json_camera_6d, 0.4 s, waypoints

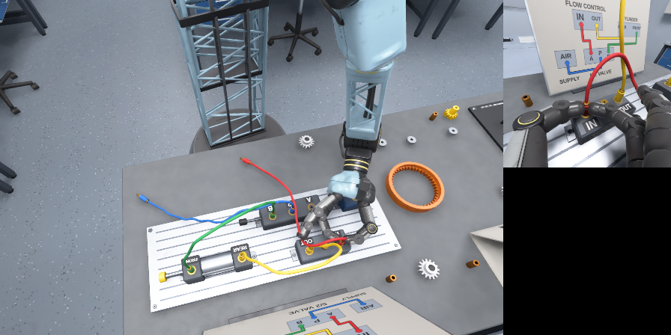R 221 183 712, -25 96 -14, -97 -23 11, 4, tips 0 -16 160, 30 95 176, 0 11 162, -30 95 176. Base. Camera 781, -2 -51 -86
{"arm": {"position": [0.221, 0.183, 0.712], "rotation": [-0.071, -0.158, -0.985, -0.967, -0.232, 0.107], "gripper": 0.004, "thumb": [0.000, -0.016, 0.160], "index": [0.030, 0.095, 0.176], "middle": [0.000, 0.011, 0.162], "ring": [-0.030, 0.095, 0.176]}, "base": [0.000, 0.000, 0.000]}

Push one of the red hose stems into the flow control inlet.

{"arm": {"position": [0.221, 0.182, 0.713], "rotation": [-0.071, -0.153, -0.986, -0.968, -0.227, 0.105], "gripper": 0.011, "thumb": [0.000, -0.023, 0.158], "index": [0.030, 0.120, 0.161], "middle": [0.000, 0.019, 0.159], "ring": [-0.030, 0.118, 0.162]}, "base": [0.000, 0.000, -0.001]}
